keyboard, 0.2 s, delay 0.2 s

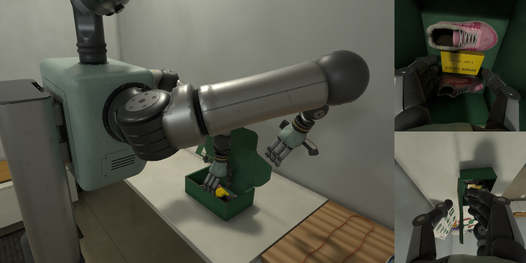R 301 438 848, -26 91 33, -76 2 -65, 29, tips 0 -24 145, 23 23 146, 0 23 146, -23 23 146. L 109 655 946, 0 100 -1, 75 1 66, 88, tips 0 54 145, 23 -52 147, 0 -52 146, -23 -52 147. Base. Camera 702, 1 38 93, 100 -2 0

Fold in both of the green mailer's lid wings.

L> a4 r45 w3
